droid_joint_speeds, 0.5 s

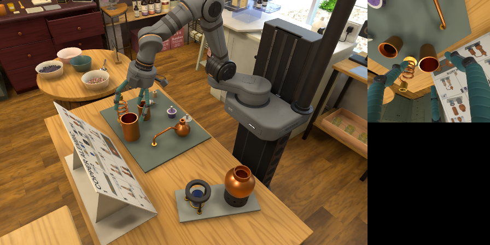R joints 57 -53 12 106 -21 52 -22, 548 -187 998, 30 -11 -95, -13 98 -16, 111. Torso joints 706. Base. Camera 827 571 1641, -43 -61 -67, -83 56 1

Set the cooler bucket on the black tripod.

[0.01, 0.01, 0.19, 0.07, 0.05, -0.31, 0.12, 0.27, 0.000, 0.000, 0.000, 0.000]
